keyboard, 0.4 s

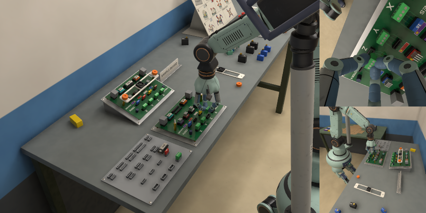R 139 761 1027, 3 100 2, -85 1 53, 5, tips 0 -14 146, 5 8 143, -5 8 142. Base. Camera 820, -3 59 81, 100 6 0

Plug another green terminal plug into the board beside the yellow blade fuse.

> d3 f9 w5 z15 thumb 0 -10 10 index 9 5 14 middle -9 5 14
